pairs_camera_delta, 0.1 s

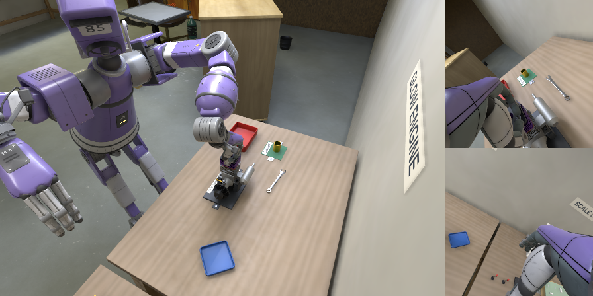R -308 103 499, 1 74 68, 79 41 -46, 96, tips 15 -12 123, 21 106 124, 4 106 125, -13 107 122. L 35 41 900, 0 74 67, -54 57 -62, 3, tips 17 -33 106, 19 -57 108, 6 -45 63, -10 -43 56. Base. Camera 796, -1 -74 -68

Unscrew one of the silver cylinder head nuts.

R: position x=+0 y=+0 z=+0 | L: position x=+0 y=-2 z=-1 rotation rx=+0.2 ry=+17.0 rz=+15.5 grip=+3 thumb thumb_x=+0 thumb_y=+1 thumb_z=+0 index index_x=+0 index_y=-2 index_z=+0 middle middle_x=+0 middle_y=+0 middle_z=+0 ring ring_x=+0 ring_y=+0 ring_z=+0 | base forward=+0 left=+0 turn_left=+0.0
